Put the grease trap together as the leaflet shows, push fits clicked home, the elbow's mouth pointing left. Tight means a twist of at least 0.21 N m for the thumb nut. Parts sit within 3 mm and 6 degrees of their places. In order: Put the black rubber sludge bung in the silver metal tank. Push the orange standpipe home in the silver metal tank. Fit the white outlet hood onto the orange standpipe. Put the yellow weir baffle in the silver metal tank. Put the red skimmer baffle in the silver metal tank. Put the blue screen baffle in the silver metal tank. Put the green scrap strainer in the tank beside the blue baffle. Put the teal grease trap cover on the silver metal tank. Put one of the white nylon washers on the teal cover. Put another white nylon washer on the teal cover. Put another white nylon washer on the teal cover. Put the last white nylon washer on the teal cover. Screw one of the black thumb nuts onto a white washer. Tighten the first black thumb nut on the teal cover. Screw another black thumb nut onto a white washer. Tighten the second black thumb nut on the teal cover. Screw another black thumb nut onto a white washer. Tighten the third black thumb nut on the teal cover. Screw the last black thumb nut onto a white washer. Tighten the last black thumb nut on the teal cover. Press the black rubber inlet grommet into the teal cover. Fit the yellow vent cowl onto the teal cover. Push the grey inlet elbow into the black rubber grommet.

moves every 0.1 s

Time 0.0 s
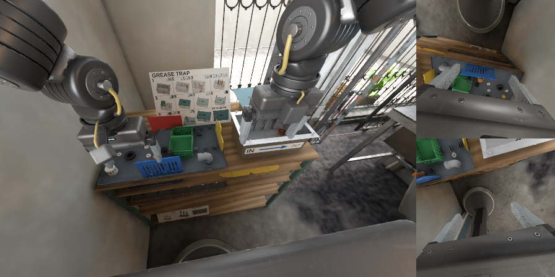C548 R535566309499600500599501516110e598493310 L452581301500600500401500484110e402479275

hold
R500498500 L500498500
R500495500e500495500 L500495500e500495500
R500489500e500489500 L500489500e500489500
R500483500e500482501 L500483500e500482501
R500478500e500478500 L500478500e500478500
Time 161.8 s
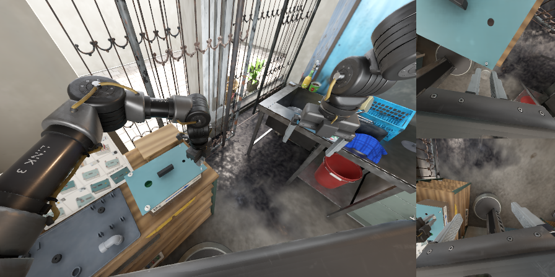C548 R574588320500600500589500455110e629505295 L490642339500600500557500582021e437550320

hold
L499504500
hold
hold
hold
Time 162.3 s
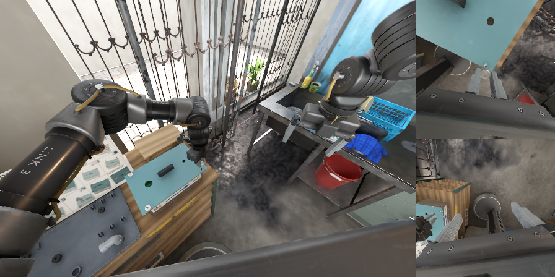C548 R574588320500600500589500455110e629506295 L491644340501600500557500582021e438551320

L500506500e503499500
Re500501500 L500513500e505505500
L500519500
L500521499
L500515500
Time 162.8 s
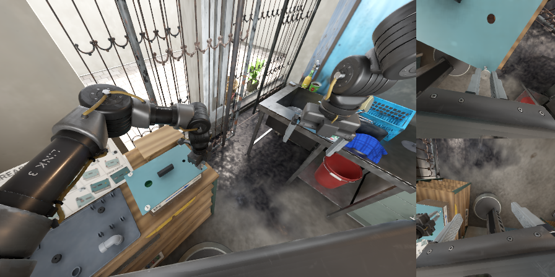C548 R574587320500600500589500455110e629506295 L491651340500600500557500582021e439554319

L499513500
L499509500
L499507500
L500504500
L500502500
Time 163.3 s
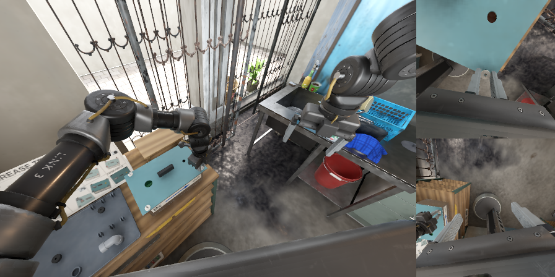C548 R574587320500600500589500455110e629506295 L491655340501600500557500582021e440558319

hold
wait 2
L500503500
L500506500
L500509500
L500508500500500501510
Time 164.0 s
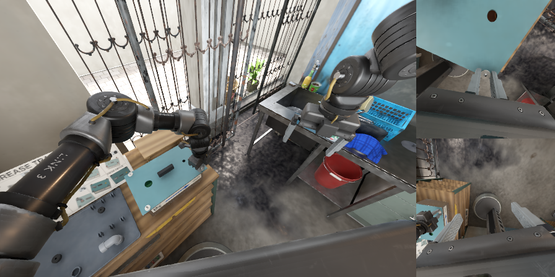C548 R574587320500600500589500455110e629506295 L491657340500600500557500582021e440559319

L500505500500500501508
hold
hold
hold
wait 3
L500490499
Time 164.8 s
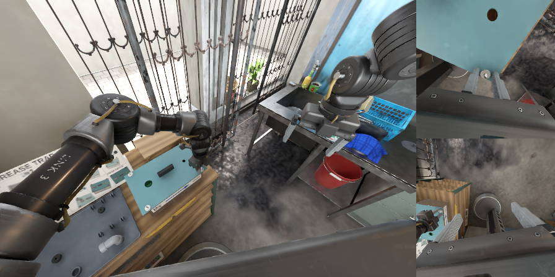C548 R574588320500600500589500455110e629506295 L491658340500600500557501582029e441560319

L498479499500500500506
L491466495
L481463488500501500500
L467473479
L455489472500501500500
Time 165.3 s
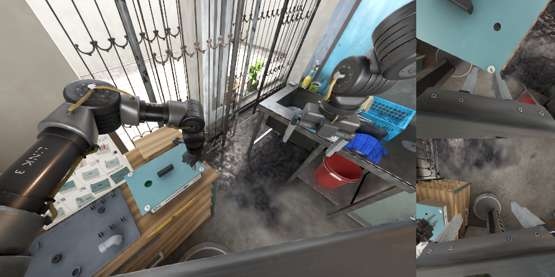C548 R574588320500600500589500455110e629506295 L484645336500600500558500582035e431551320

L448502468500501500500e445497495
L447505468500502500500e446498492
L447506467499502500500e447499489
L448506467
L448506467499501500500
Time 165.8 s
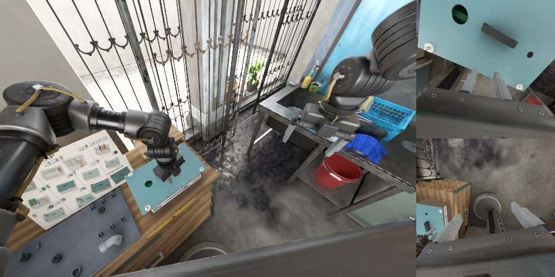C548 R574588320500600500589500455110e629506295 L460646320500600501560499580035e406551315

L448506467
L448507467500502500500
L448507467
L448508467e450503470
L448508467499501501500
